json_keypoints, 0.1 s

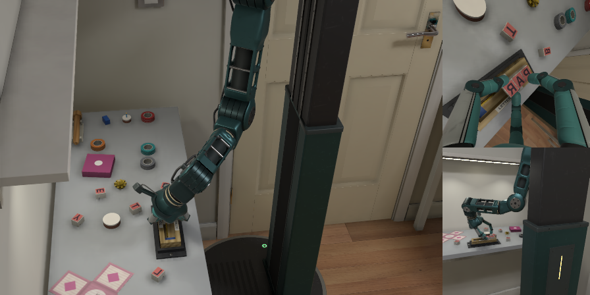R 327 180 57, 0 -57 -82, -88 -40 27, 36, tips 0 -24 153, 28 16 152, -20 12 153. Base. Camera 422 1397 1258, -15 -77 -62, -99 17 3
{"arm": {"points": [326.3, 248.6, 156.2, 351.4, 191.7, 49.8, 302.0, 169.2, 65.1], "thumb": [0.0, -24.1, 153.4], "index": [27.8, 16.1, 152.2], "middle": [-20.2, 11.7, 153.4]}, "base": [0.0, 0.0, 0.000]}

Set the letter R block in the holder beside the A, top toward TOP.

{"arm": {"points": [326.3, 247.2, 156.2, 351.3, 190.1, 50.0, 302.7, 168.0, 64.9], "thumb": [0.0, -23.6, 152.9], "index": [27.6, 16.3, 152.3], "middle": [-19.7, 11.7, 152.9]}, "base": [-0.1, 0.0, 0.000]}
